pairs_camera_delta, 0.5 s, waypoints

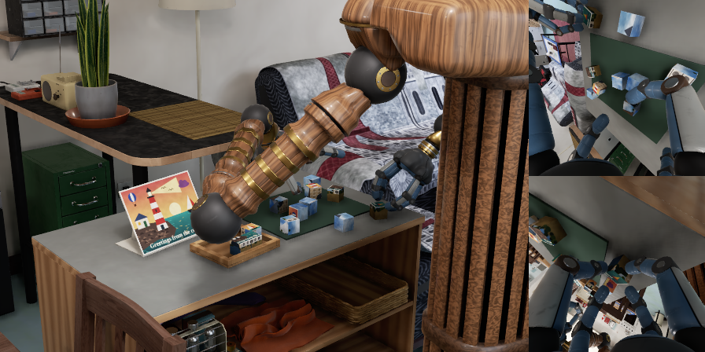R 354 71 2260, -64 76 7, 29 33 -90, 49, tips 0 -35 178, 33 0 178, 0 34 178, -33 0 178. L 88 6 2168, 38 53 76, 21 75 -63, 46, tips 0 33 163, 146 0 157, 0 -33 163, -146 0 157. Base. Camera 857, 0 -95 -33

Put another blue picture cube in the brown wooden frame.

R: position x=+61 y=-84 z=+25 rotation rx=+28.6 ry=-14.1 rz=-4.0 grip=-1 thumb thumb_x=+0 thumb_y=+0 thumb_z=+0 index index_x=+2 index_y=+0 index_z=+1 middle middle_x=+0 middle_y=+0 middle_z=+0 ring ring_x=-1 ring_y=+0 ring_z=+0 | L: position x=+86 y=+5 z=+128 rotation rx=-17.0 ry=+14.3 rz=+24.8 grip=+1 middle middle_x=+0 middle_y=+1 middle_z=+0 ring ring_x=-1 ring_y=+0 ring_z=+0 | base forward=+0 left=+0 turn_left=+0.0
